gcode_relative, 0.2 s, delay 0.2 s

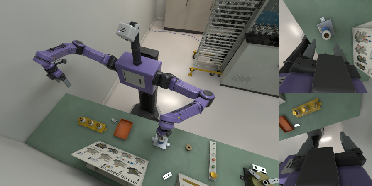R 451 -374 390, 0 0 -100, 0 -100 0, 94. L 410 369 189, 1 -1 -100, 92 -40 1, 62. Base. Camera 685 401 1021, -49 -32 -81, -46 88 -7

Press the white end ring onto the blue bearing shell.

G4 P0
